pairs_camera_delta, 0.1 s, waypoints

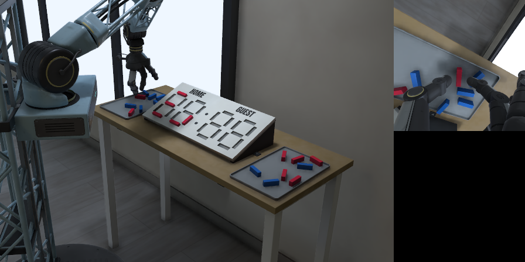R -269 -197 2203, 0 89 46, 37 -43 83, 33, tips 0 -29 176, 30 125 157, 0 27 178, -30 124 157. Base. Camera 822, 1 -90 -43

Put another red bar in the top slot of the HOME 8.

position x=+0 y=+13 z=+6 rotation rx=-0.1 ry=+0.6 rz=+0.2 grip=-10 thumb thumb_x=+0 thumb_y=+5 thumb_z=+0 index index_x=+0 index_y=+0 index_z=+0 middle middle_x=+0 middle_y=-5 middle_z=+0 ring ring_x=+0 ring_y=+0 ring_z=+0 | base forward=+0 left=+0 turn_left=+0.1
